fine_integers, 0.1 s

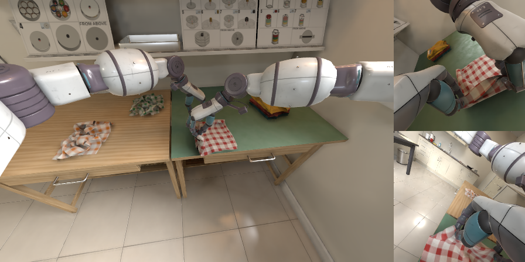R 646 -81 887, -1 15 -99, 2 99 15, 0, tips 22 51 151, 30 70 153, 6 70 153. L 797 -79 884, 0 13 -99, -7 99 13, 0, tips 22 -49 152, 29 -69 154, 6 -69 153. Base. Head -9 46. Camera 235 -12 1322, 69 -10 -72, -15 -99 0
64645,-8102,88686,-360,-31251,-2386,0,2209,5077,15075,3012,7001,15347,610,6976,15332,79657,-7946,88418,-1109,31323,2101,0,2232,-4923,15189,2941,-6943,15385,611,-6944,15303,0,0,0,-1499,7988

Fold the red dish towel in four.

64634,-10751,89101,-360,-31164,-3077,0,2306,5884,14755,2970,6242,15052,622,6744,15232,79675,-10397,88731,-1107,31274,2798,0,2332,-6123,14789,2941,-6043,15085,614,-6706,15209,-8,-11,-5,-1520,7986
